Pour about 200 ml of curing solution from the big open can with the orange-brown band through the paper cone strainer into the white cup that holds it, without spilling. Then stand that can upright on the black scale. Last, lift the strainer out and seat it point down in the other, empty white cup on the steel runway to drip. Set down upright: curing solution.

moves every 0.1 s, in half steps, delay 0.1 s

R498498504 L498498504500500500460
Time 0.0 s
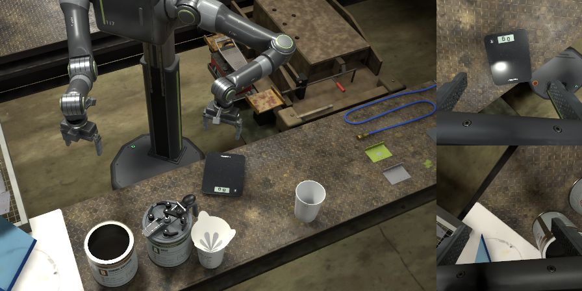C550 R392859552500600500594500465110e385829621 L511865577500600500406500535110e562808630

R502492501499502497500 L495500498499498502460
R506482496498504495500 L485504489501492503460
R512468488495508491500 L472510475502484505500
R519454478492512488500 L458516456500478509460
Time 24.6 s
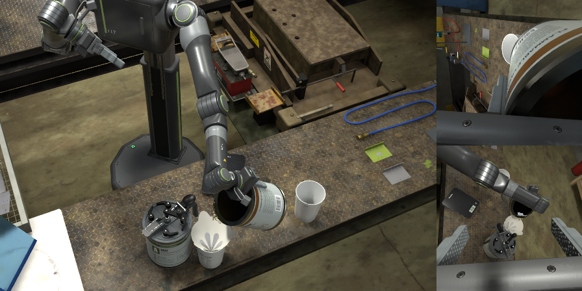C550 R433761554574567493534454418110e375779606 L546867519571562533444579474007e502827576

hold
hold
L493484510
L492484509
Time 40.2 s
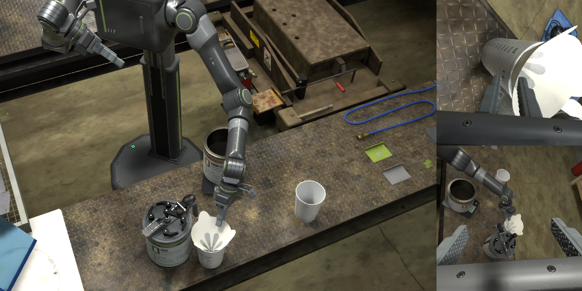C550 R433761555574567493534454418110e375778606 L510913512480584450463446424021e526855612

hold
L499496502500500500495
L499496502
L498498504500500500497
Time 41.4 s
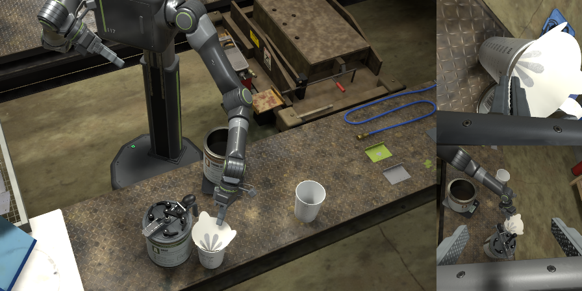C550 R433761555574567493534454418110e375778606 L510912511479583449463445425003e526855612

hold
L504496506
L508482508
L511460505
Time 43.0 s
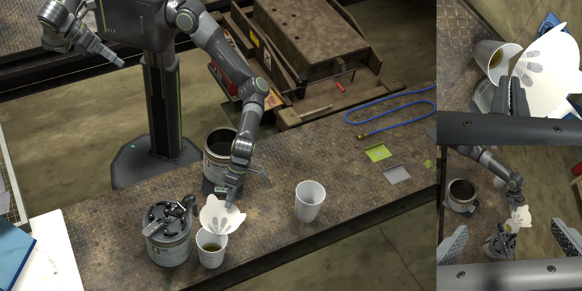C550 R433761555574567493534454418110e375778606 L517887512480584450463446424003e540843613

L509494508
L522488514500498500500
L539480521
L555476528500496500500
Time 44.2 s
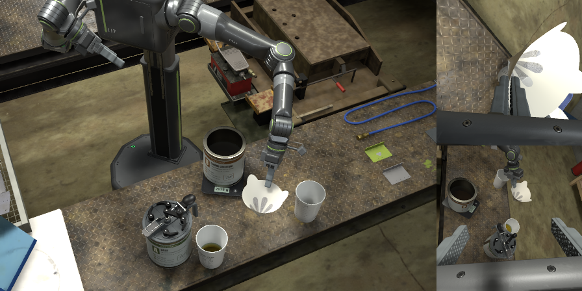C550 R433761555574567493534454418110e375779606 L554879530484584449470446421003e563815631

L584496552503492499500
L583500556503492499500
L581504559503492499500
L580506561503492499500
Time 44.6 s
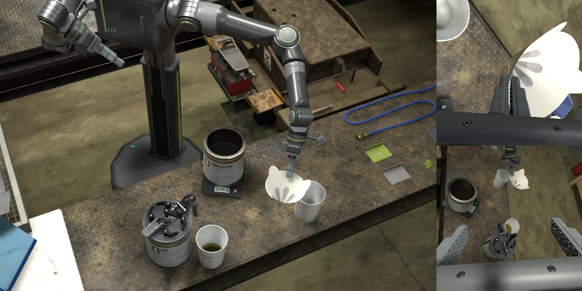C550 R433761555574567493534454418110e375778606 L573879541488585449475448419003e567802636

L577508564501492498500
L573516567501490498500
L568528565501490498500
L558542558500492500500
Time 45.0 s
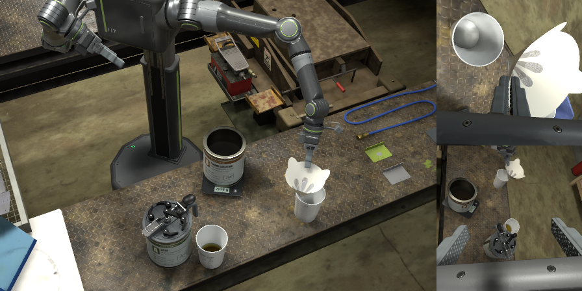C550 R433761555574567493534454418110e375778606 L591882554492586450480449416003e568798641

L535562539500494500500
L514578519
L501572507
L497556503
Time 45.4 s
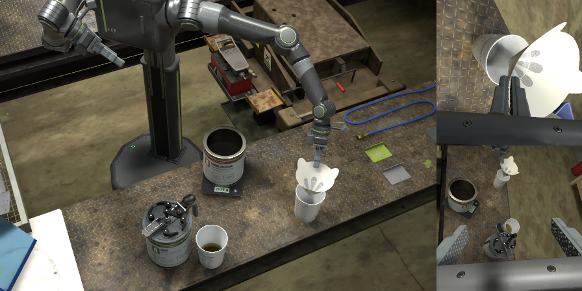C550 R433761555574567493534454418110e375778606 L600896563494586449483449416003e567813645

L497542503
L496534505
L498528505
L498522504
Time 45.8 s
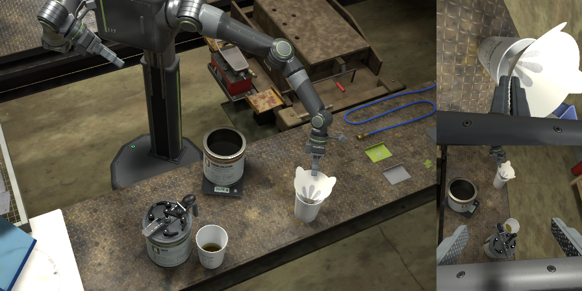C550 R433761555574567493534454418110e375778606 L600907563495586449483449415003e563825642

L499512502
hold
hold
hold
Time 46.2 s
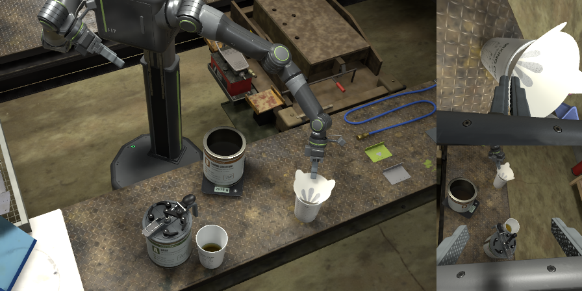C550 R433761555574567493534454418110e375778606 L600911563495586449483449415003e561828640

hold
hold
L497494503
hold
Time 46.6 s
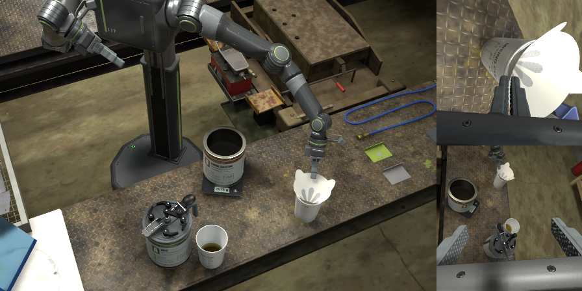C550 R433761555574567493534454418110e375778606 L600911563495586450483449415003e561828640

hold
hold
L497496503500500500530
hold
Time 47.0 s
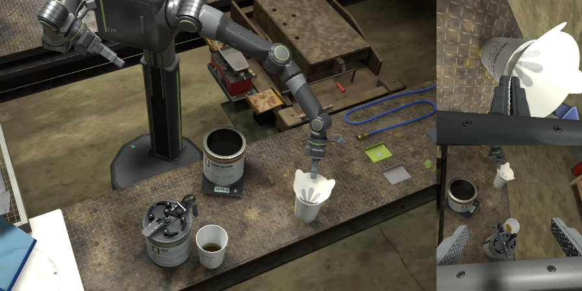C550 R433761555574567493534454418110e375778606 L600911563495586449483449415003e561828641

hold
hold
hold
hold
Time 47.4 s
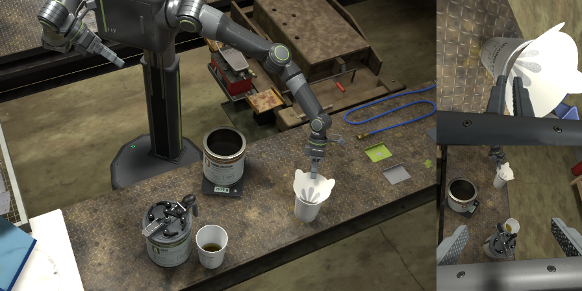C550 R433761555574567493534454418110e375778606 L600911563495586450483450415017e561828641

hold
hold
hold
hold
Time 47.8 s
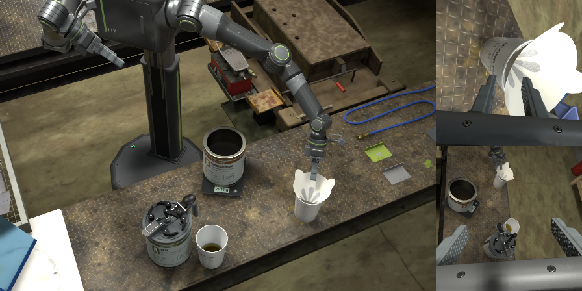C550 R433761555574567493534454418110e375778606 L600910563495586450483449415033e561828641

hold
hold
L499490508
L498480514
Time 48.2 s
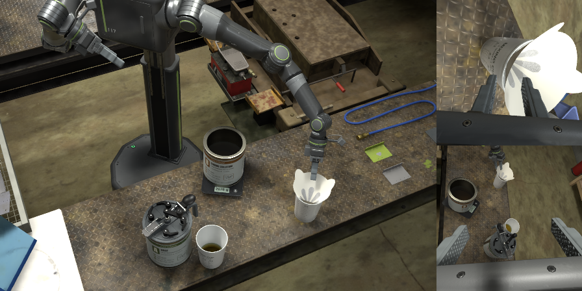C550 R433761555574567493534454418110e375778606 L600910563495586450483449415033e561828641

L501464522
L503446532
L503436538
L499434541
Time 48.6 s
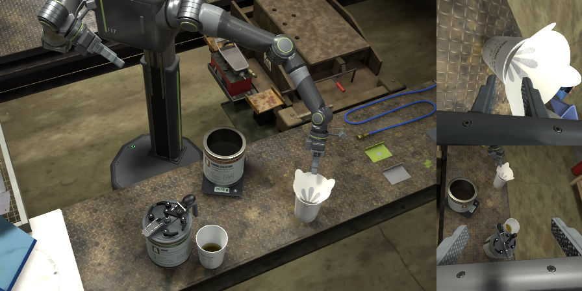C550 R433761555574567493534454418110e375778606 L600904567495586450483450415033e565819646

L500442535
L500458524
L498476514
hold
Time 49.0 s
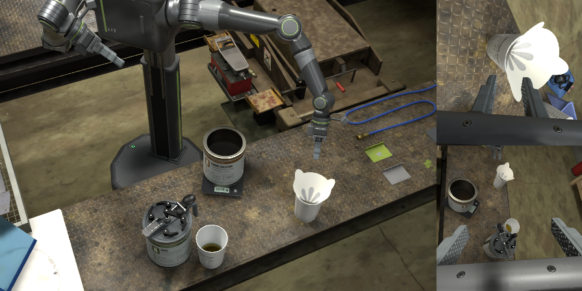C550 R433761555574567493534454418110e375778606 L601892573495586450483450415033e569801650

L498496505
hold
hold
hold
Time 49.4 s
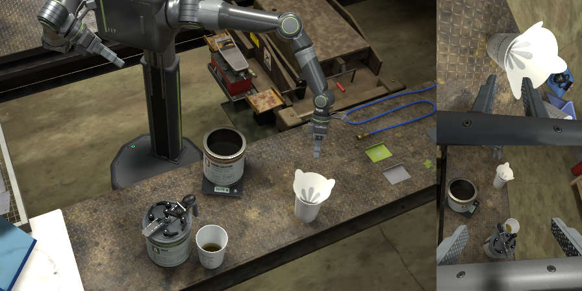C550 R433761555574567493534454418110e375778606 L601891574495586450483450415033e570799650

hold
L498494505
hold
hold
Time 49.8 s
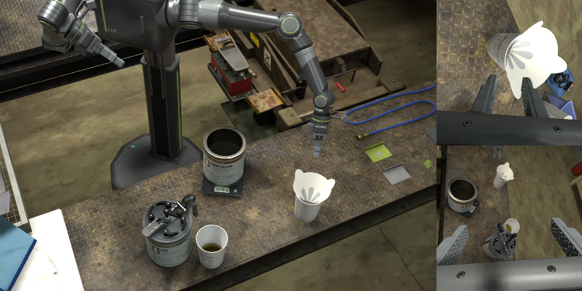C550 R433761555574567493534454418110e375778606 L601891574495586450483450415033e570799650

hold
hold
hold
hold
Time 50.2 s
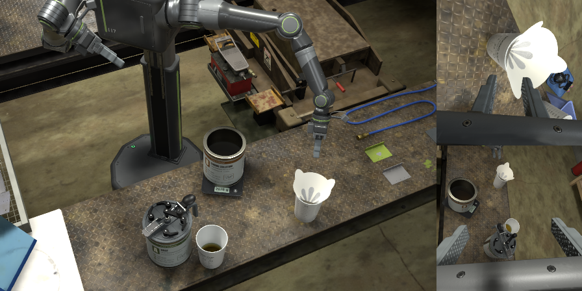C550 R433761555574567493534454418110e375778606 L601891574495586450483450415033e570799650

hold
hold
hold
hold
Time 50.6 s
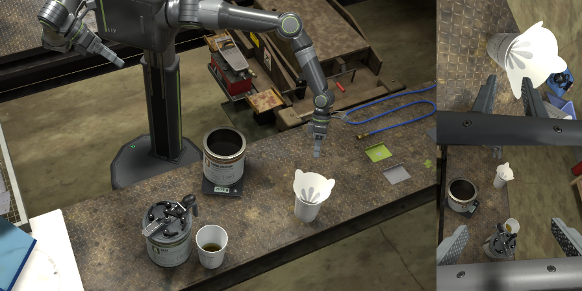C550 R433761555574567493534454418110e375778606 L601891574495586450483450415033e570799650

hold
hold
hold
hold
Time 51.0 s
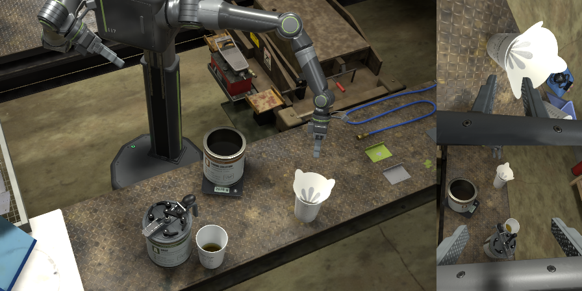C550 R433761555574567493534454418110e375778606 L601891574495586450483450415033e570799650

hold
hold
hold
hold
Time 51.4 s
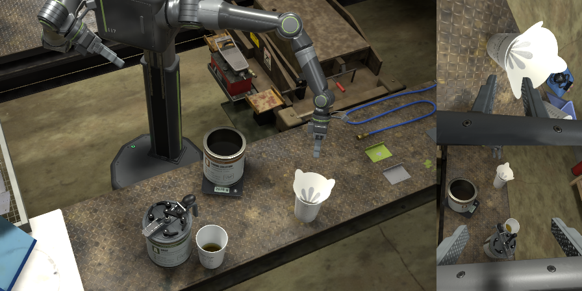C550 R433761555574567493534454418110e375778606 L601891574495586450483450415033e570799650

done
